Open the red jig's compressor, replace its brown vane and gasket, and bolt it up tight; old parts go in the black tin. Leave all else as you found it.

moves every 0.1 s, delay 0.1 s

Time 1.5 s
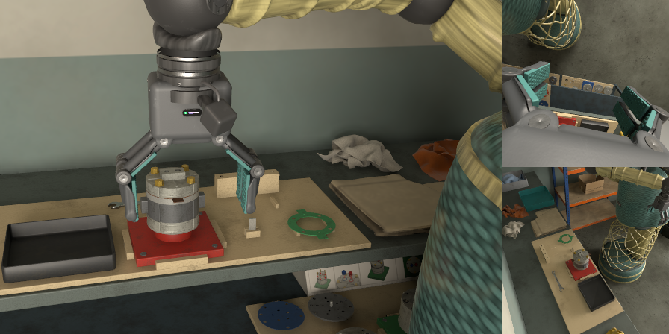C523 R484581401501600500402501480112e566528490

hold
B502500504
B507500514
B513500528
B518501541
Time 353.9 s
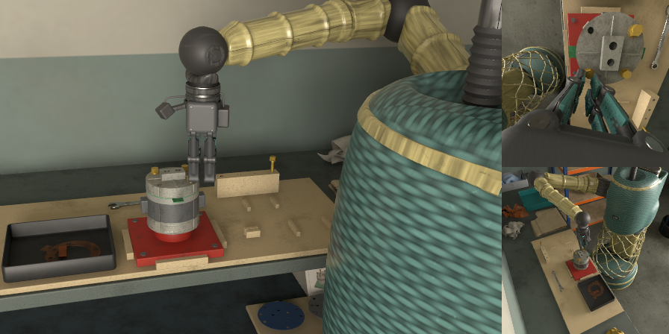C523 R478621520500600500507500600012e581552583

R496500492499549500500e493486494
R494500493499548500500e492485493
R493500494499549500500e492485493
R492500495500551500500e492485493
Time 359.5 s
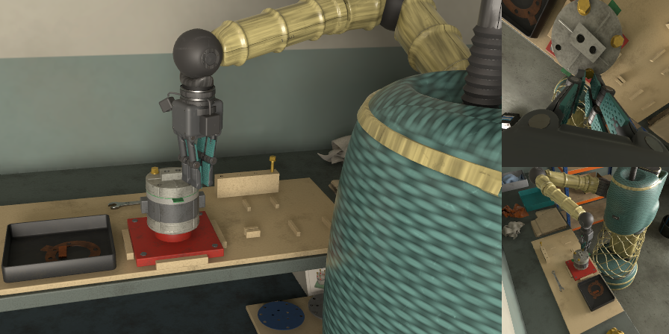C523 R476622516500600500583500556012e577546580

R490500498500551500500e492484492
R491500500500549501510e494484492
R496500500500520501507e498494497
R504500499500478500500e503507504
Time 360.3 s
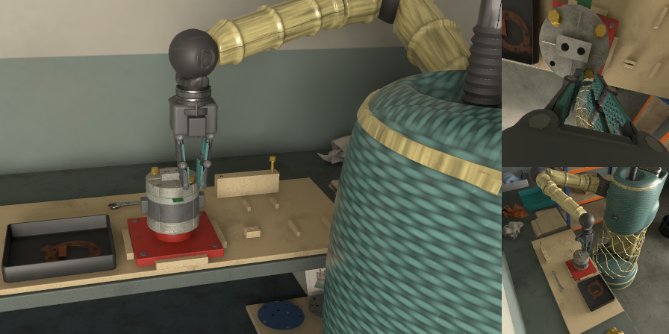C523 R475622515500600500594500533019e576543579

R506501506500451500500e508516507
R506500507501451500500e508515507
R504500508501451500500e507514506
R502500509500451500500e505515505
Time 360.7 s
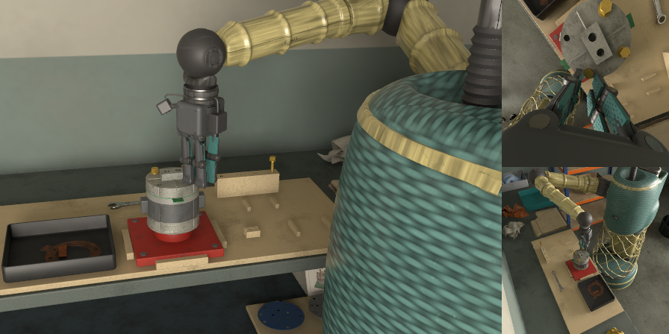C523 R478622518500600500545500589019e580550582

R500500509500451499500e503514505
R499500508501456500488e501511503
R500500501501489500500e501502501
R501500494500527500500
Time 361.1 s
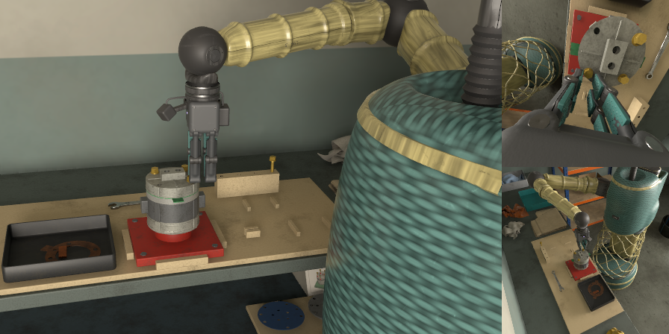C523 R478622522500600500475500597019e581556585

R499499491500546500500
R498499491500550500500e495486495
R496499491499550500500e494488495
R495499492499550500500e493486494
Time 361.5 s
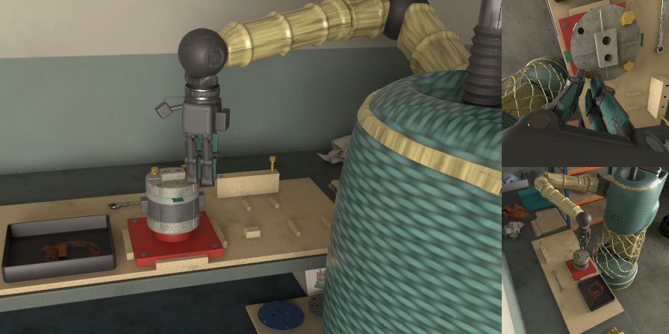C523 R478622518500600500530500595012e580551583

R494499493500549500500e493485494
R492499494500550501500e493485493
R491499496500551501500e492484492
R490499497499552501500e493483492
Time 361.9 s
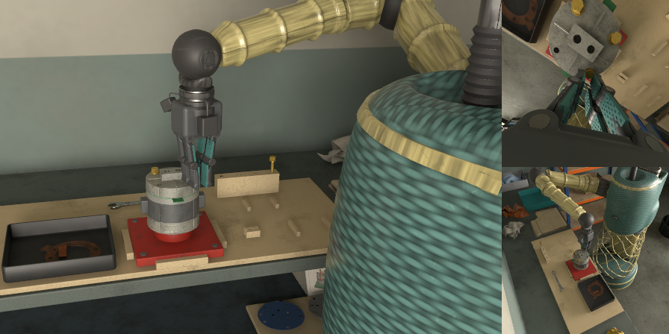C523 R475622515500600500587500548012e576545580

R490499499500551501500e493483492
R493499500500537500500
R497499500500516500500
R499499500500504501500
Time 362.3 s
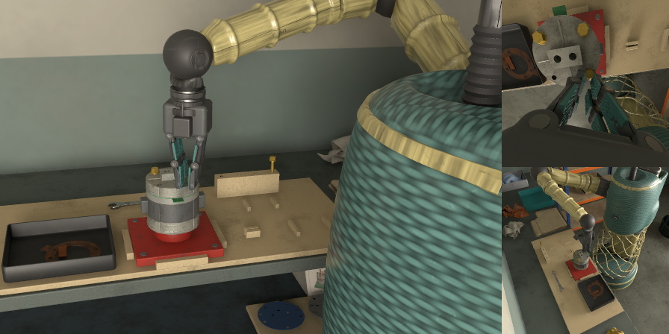C523 R472622515500600500598500480012e573539577

hold
R500499500500500500510
R502499499501486500507
R507500499501465500500
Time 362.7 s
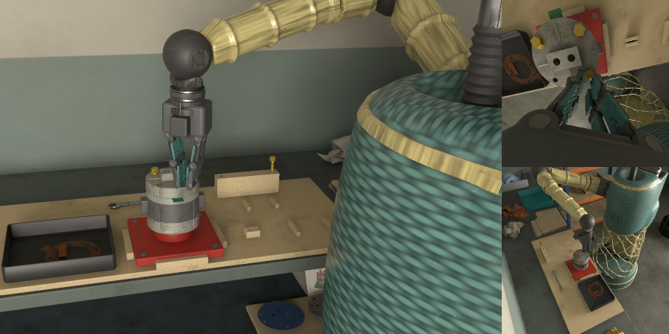C523 R471622515500600499597500477015e573538576

R510500500500452500500e509517509
R510500502500449500500e510520510
R508501504500449500500e508518508
R507500505501450500500e508516507
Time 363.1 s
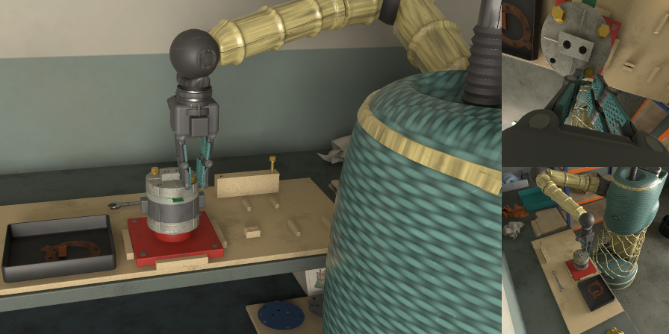C523 R475622515500600500592500540019e576544580

R506500506501450500500e508515507
R505500508500450500500e507515506
R503500508500451500500e506515506
R502500508501451500500e504514505
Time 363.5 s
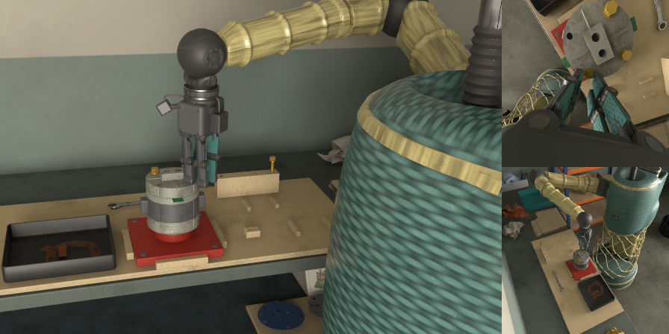C523 R478622518500600499539501592019e580551583

R500500508501451500500e503513504
R499500507501466499488e501509503
R500500500500504500500
R500500493500536500500
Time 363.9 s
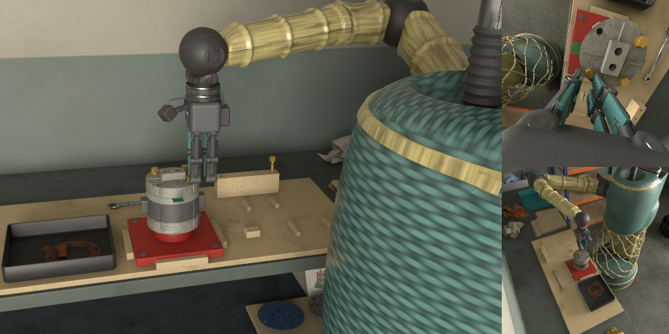C523 R478622522500600500474500597014e581557585

R499500491500549500500
R498500491499550500500e496487495
R496500491499550500500e494489495
R494500492499550500500e492487494
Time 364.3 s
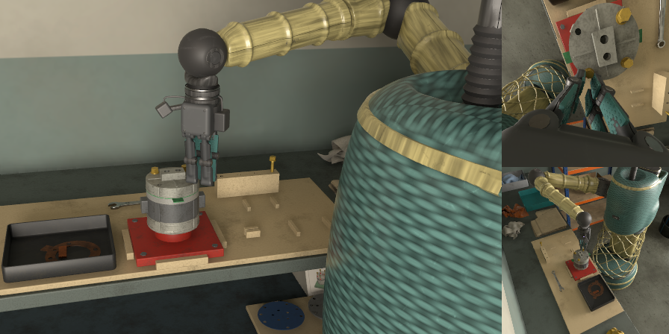C523 R478622518500600500536500593012e580551583

R493500493500549500500e492485494
R492500495500550500500e491485493
R491500496499550500500e492484492
R491500498499551501500e493484492
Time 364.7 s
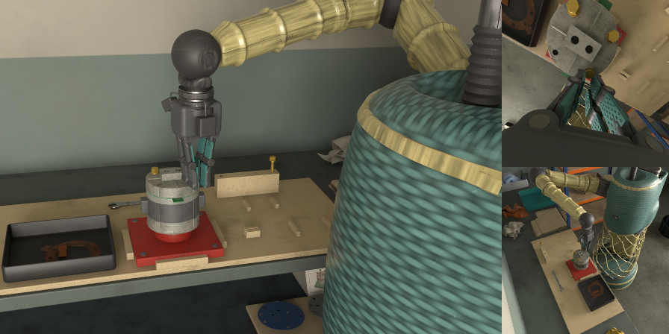C523 R475622515500600500590500543012e576545580

R490500500500551501500e493484492
R495500500500527500510
R503500499500486500507
R508500500500458501500
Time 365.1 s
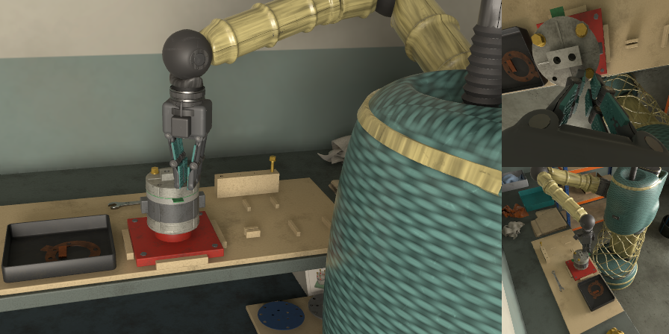C523 R472622515500600500598500480013e573539577

R510499501501450501500e510518509
R509500503501449500500e509519509
R507500505500449500500e508517508
R507500506500450500500e508515507
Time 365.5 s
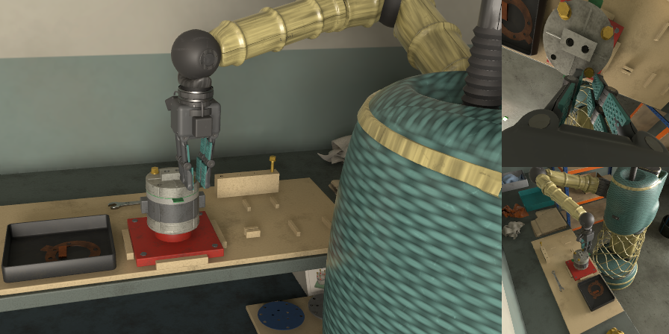C523 R475622515500600500588500548019e577545580

R506500506501451500500e507514506
R504500507501452500500e506516506
R502500508500452500500e505515505
R501501509500451500500e504513504
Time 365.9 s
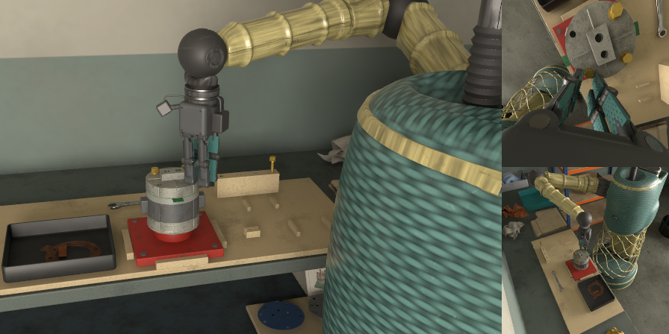C523 R478622518500600500531500595019e580552583

R500500509501452500488e502511503
R500500503501481500500e500504501
R500500495500521500500
R499500491500544500500e495489496
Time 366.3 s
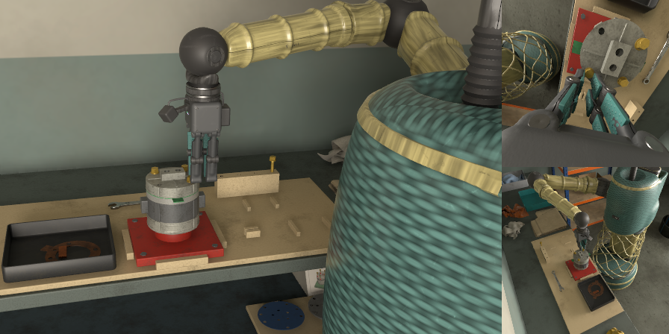C523 R478622521500600500475500597013e581556585

R498500491499549500500e496489496
R496499491499550500500e495486495
R495499492499550500500e493486494
R494499493499549500500e492485493
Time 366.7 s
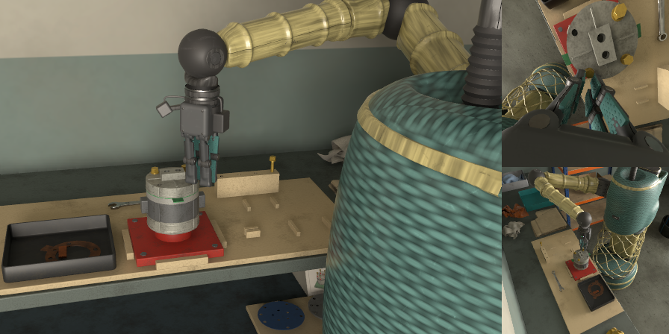C523 R478622518500600500544500590012e579551583

R492500494500550500500e492484493
R491500495500551500500e490484492
R490500497500552501500e492484492
R490500499500552501500e493484492
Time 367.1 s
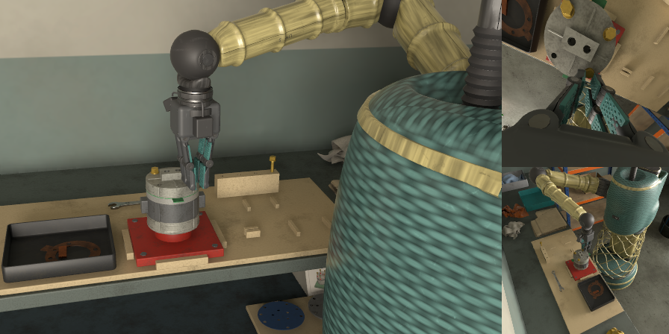C523 R475622515500600500594500534012e575544579

R492500500500541501500
R496500501500521501500
hold
hold
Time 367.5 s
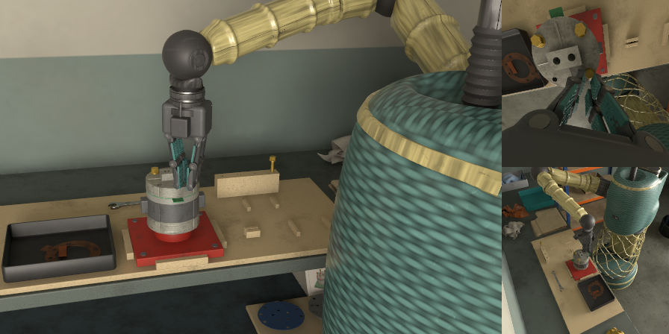C523 R471622515500600500597500477012e573539576

R504500499500478500510
R508500499500456500507e507515508
R510500501501449500500e509518510
R510500503501448500500e509517509
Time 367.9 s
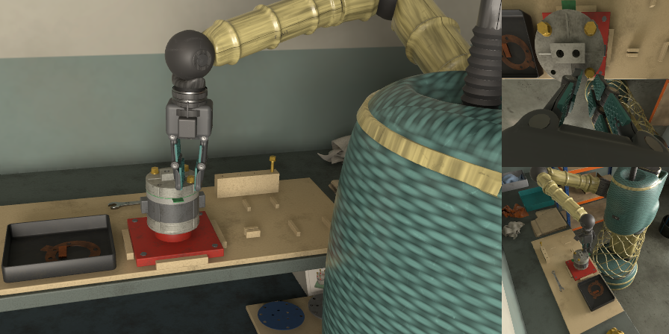C523 R473622514500600499600500509020e575542578

R508499504500449500500e509516508
R507500506500450500500e509516507
R505501507501451500500e507515506
R504501508501451500500e507515506
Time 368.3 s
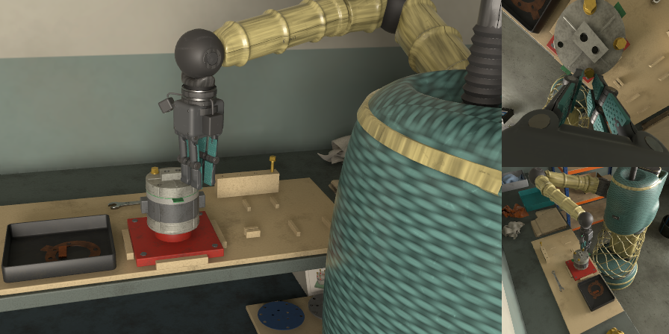C523 R477622517500600499564501576019e579549582

R503499508501451500500e505514505
R501499508501451499500e504515506
R499500509500452499488e502513504
R499501504500480500500
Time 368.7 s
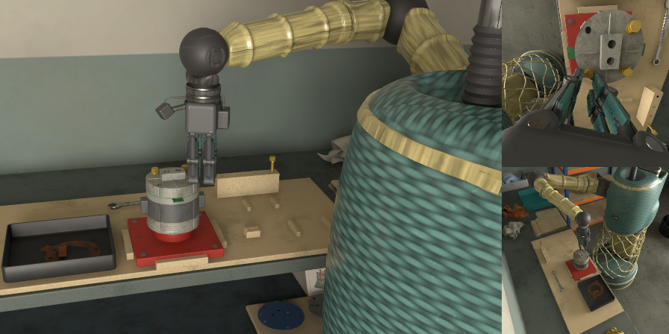C523 R478622520500600500495500600019e581555584

R500500496500520500500
R500500492500543500500
R499500490500550500500e496487496
R497500491500550500500e493488495
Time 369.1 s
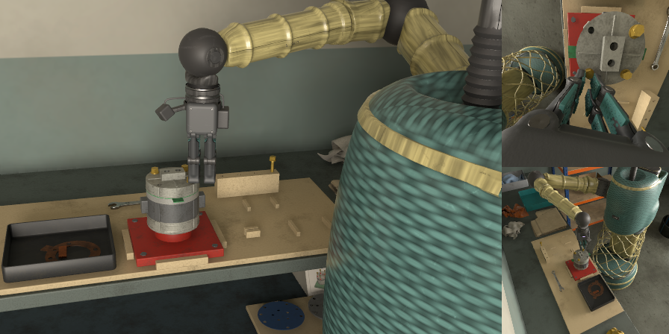C523 R478622520500600500506500600012e581554584

R496500491499549500500e493486494
R494500492499549500500e493486494
R493500493499549500500e492486494
R492500495499550500500e492485493
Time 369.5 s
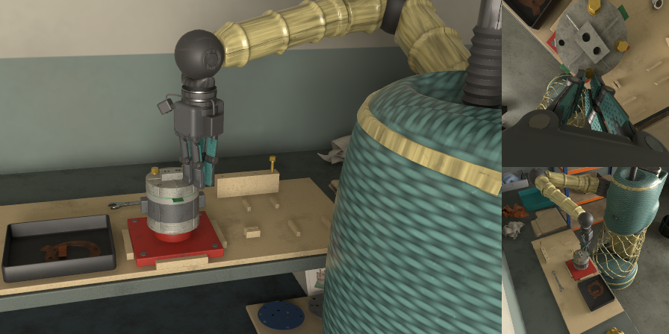C523 R476622516500600500574500568012e577548581

R491500496499551500500e491485492
R491500498499551501500e493485492
R491500499500546501510e494486493
R498500499500512500507
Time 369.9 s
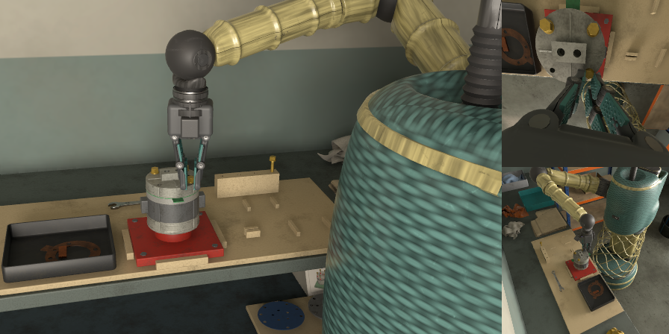C523 R473622515500600500600500497012e574541578

R505500499500472500500
R509500501500453501500
R510500502500449501500e510518509
R508500503501449500500e508519509
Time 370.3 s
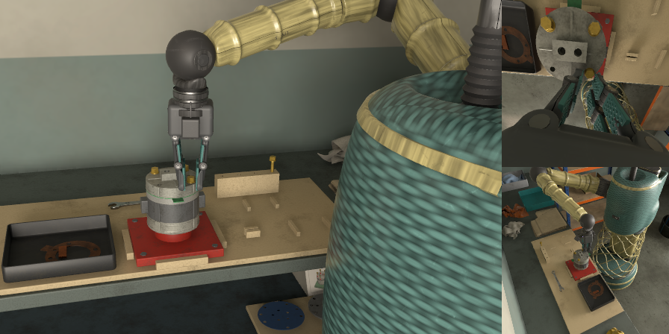C523 R474622515500600500598500518019e575542578

R507500505501450500500e508517508
R506500506500450500500e509515507
R506500507500451499500e507515506
R504500508501451500500e506514505
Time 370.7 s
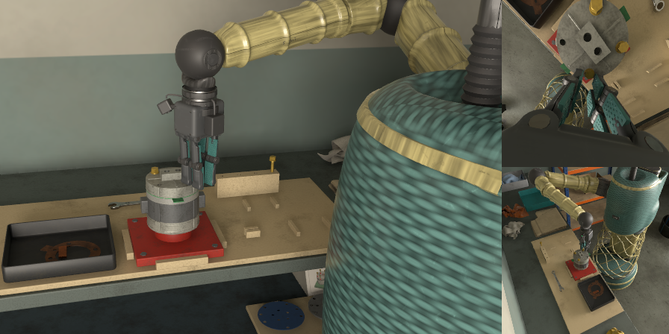C523 R477622517500600500558500582019e579550582

R502500509501452500500e505514505
R500500509500452500500e503513504
R499500507500461500488e502510503
R500500500500497500500e500501500
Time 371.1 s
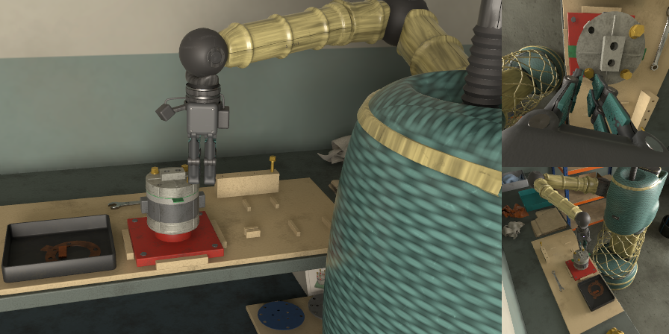C523 R478622521500600500487500599019e581556585

R500500493500532500500e497492497
R499500491500547500500e495487495
R498500491500549500500e494486495
R496500491499550500500e493485494
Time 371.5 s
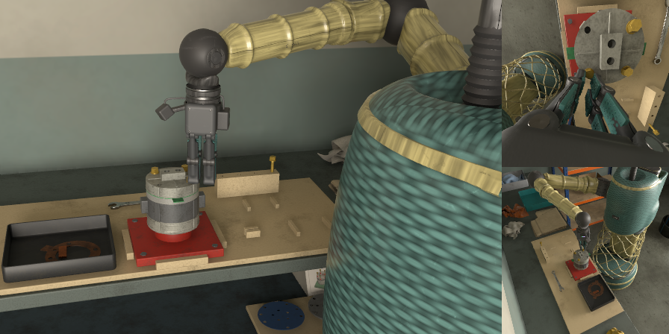C523 R478622519500600500515500599012e580554584

R495500492499550500500e492484493
R493500493499550500500e491486493
R492500494499550500500e492486493
R491500496499550500500e492485493
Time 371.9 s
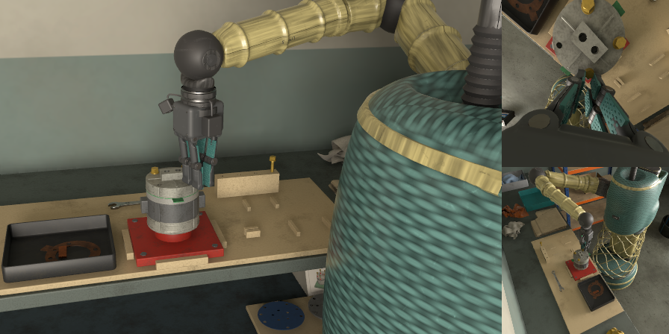C523 R476622516500600500579500561012e577547581

R490500497500551500500e492485493
R490500499500550500500e493485493
R494500500500534501500
R498500500500513501500
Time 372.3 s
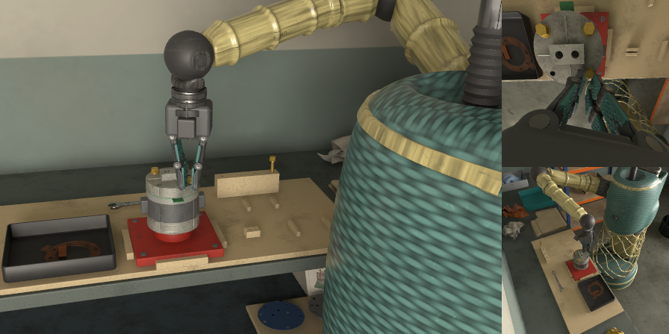C523 R472622515501600500599499488012e573540577

hold
R500500499
R500500499500499500510
R503500499500482500507
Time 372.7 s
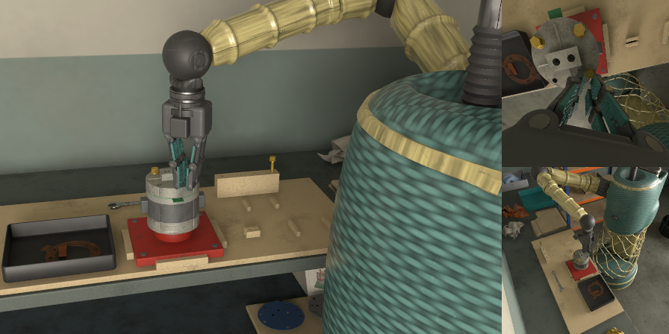C523 R472622515500600500597500477012e573539577

R507500499500461500500e506514507
R509500501500451500500e508518509
R510500503500449500500e510517509
R508499504501449500500e509516508
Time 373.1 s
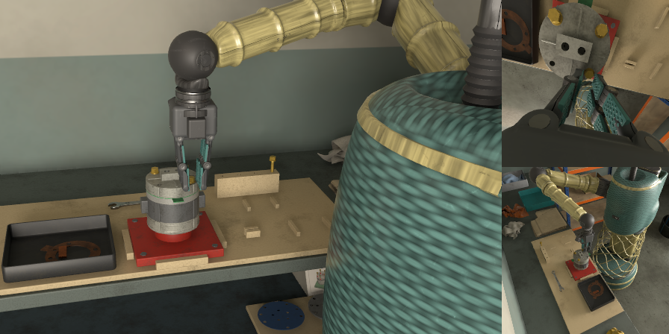C523 R475622515500600499594500534019e575544579

R507500505501450500500e509517508
R506501507500450500500
R505501508500451500500
R503500508501451500500
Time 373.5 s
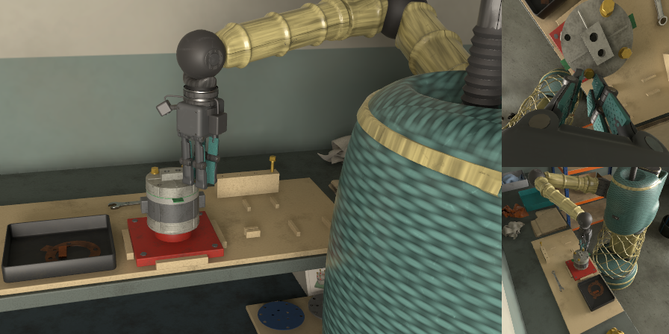C523 R478622518500600499544501590019e579551583

R501500508501451500500e504514505
R499499509501451500500e502516505
R499500505500473499488e501508503
R500500497500513500500e500496499
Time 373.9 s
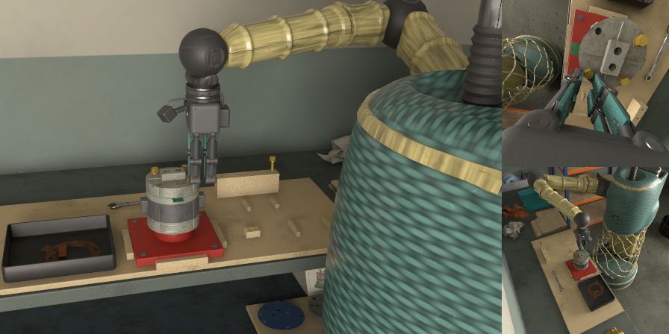C523 R478622522500600500475500597019e581557585

R500500491500540500500
R499500491500549500500
R497500491499549500500e494487495
R496500491499549500500e493489495
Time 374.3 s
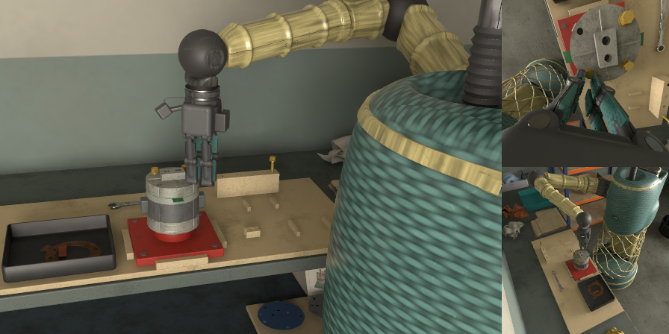C523 R478622518500600500531500595012e580553583

R494500492499549500500e492487494
R493500493499549500500e492486494
R492500494499550500500e492486494
R491500496499550500500e492485493
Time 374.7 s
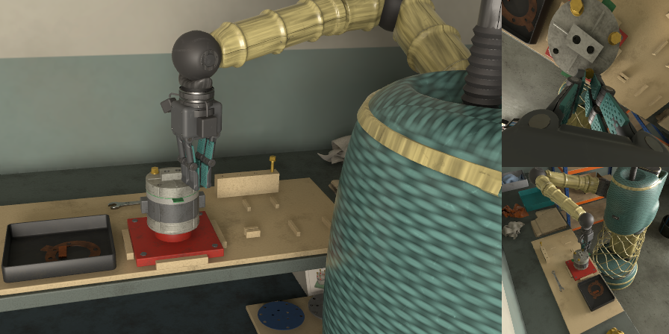C523 R475622515500600500588500548012e577547581

R490500498499551501500e493485492
R490500499500550501510e493485492
R496500499500520501507
R504500499500478500500
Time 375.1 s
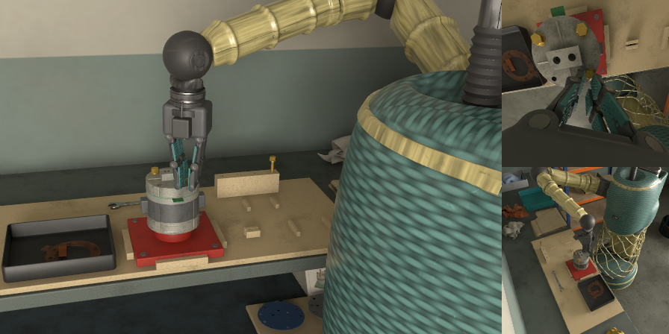C523 R471622515500600500598500479020e573540577

R509499500500455500500e508515508
R510500502500449501500e510518509
R509500504500448501500e510517508
R508500505501450500500e509517508
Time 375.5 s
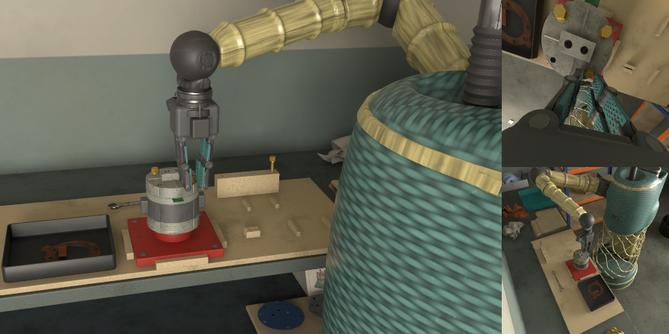C523 R475622515500600499590501543019e576545580

R506500506501451500500e507516507
R505501507501451499500e506514506
R504500508500452499500e506513505
R503500508500452500500e506514505
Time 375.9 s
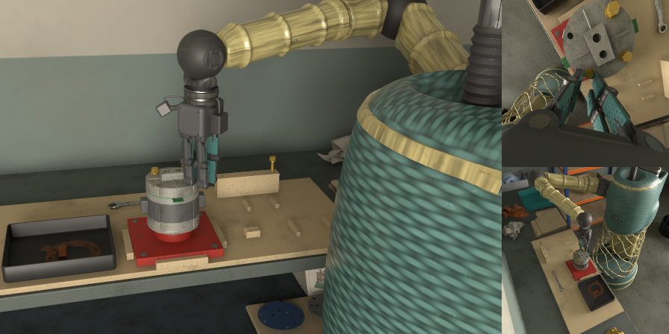C523 R478622518500600500536500593019e579552583

R500499508500451500500e503513504
R499500508501455500488e501512503
R499500502501489500500
R501500494500528500500
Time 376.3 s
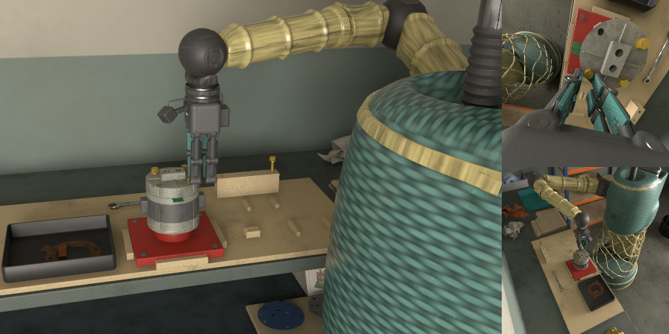C523 R478622522500600500473500596019e581557585

R500500490499546500500
R498500490499549500500e496488496
R497500491500548500500e493490496
R495500492500549500500
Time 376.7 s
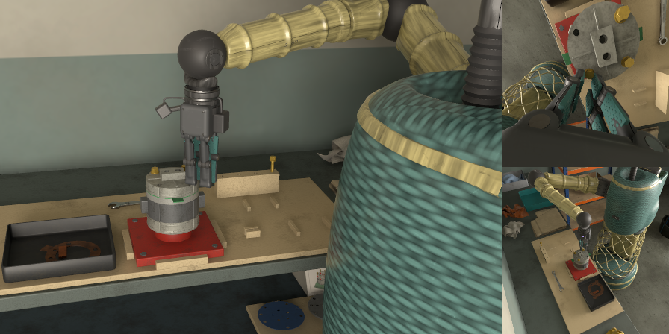C523 R478622518500600500539500592014e580553583

R494499493499550500500
R492499494499550500500e492486493
R491500495500551500500e491486493
R491500497500551501500e493485493
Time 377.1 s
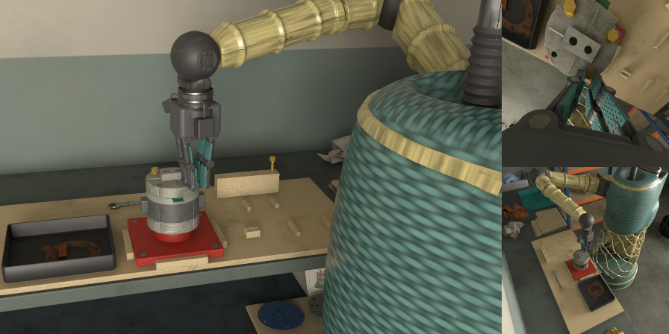C523 R475622515501600500592500539013e576546580

R490500498500551501500e493484492
R493500500500537501500e495488494
R497499500500516501500
R499499500500504500500
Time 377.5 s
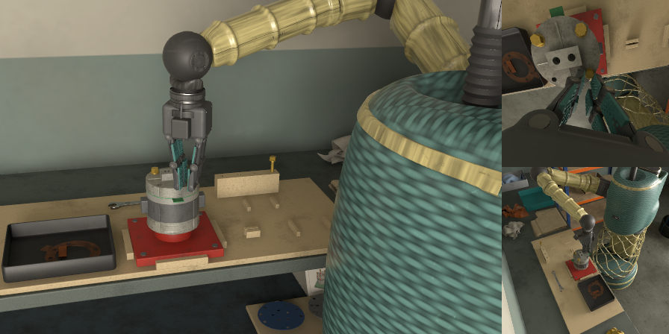C523 R472622515500600500598500478013e573540577

hold
R500499500500500500510
R502499499500487500507
R506499499500467500500
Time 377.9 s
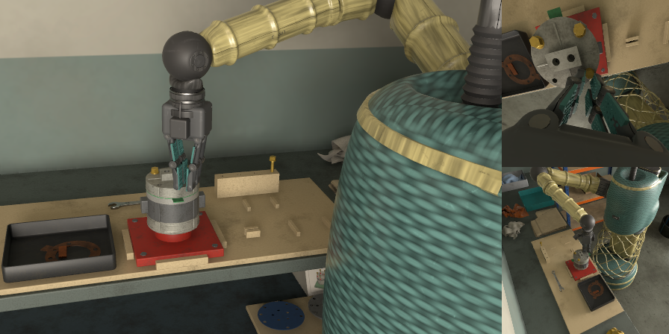C523 R472622515500600500598500479017e573540577

R509500500500454500500e508516508
R509501502501451500500e508518509
R508501504501451500500e508517508
R508500504500452500488e509515507
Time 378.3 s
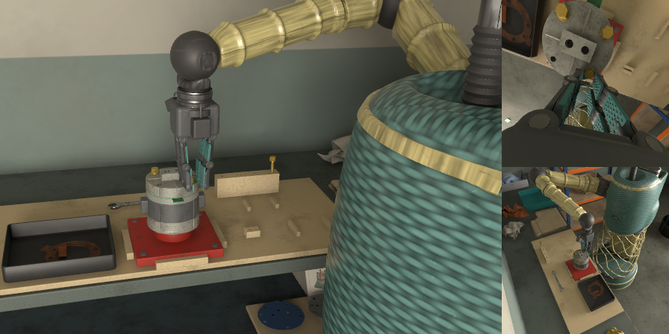C523 R475622515500600500589500545019e576545580

R503500502500477500500e504507503
R497500497500517500500
R493500495500542500500
R491500495500549500500e491486493
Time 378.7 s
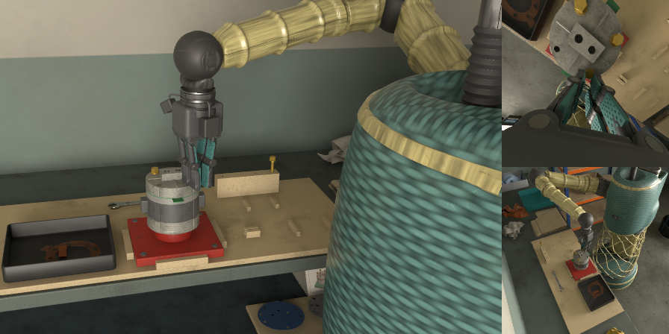C523 R476622516500600500585500553012e577548581

R491500497499549500500e491488493
R491500499499548500500e492486493
R493500500500536500500e495489495
R497500500500516500500
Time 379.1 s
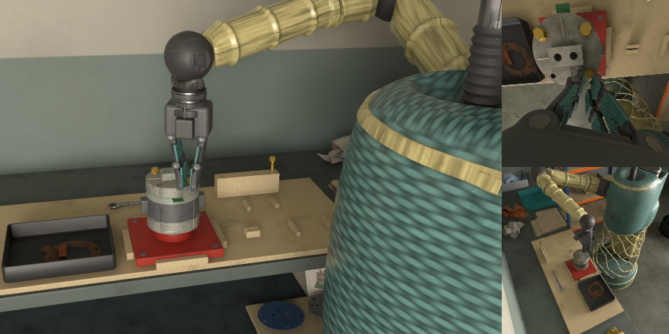C523 R472622515500600500599500484012e573541578

R499500499
hold
R500500499500500501510
R500500499500500501507
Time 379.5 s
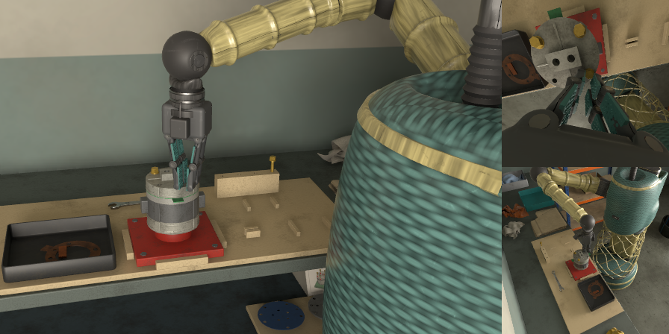C523 R472622515500600500597500477012e573540577

hold
hold
hold
R500495500
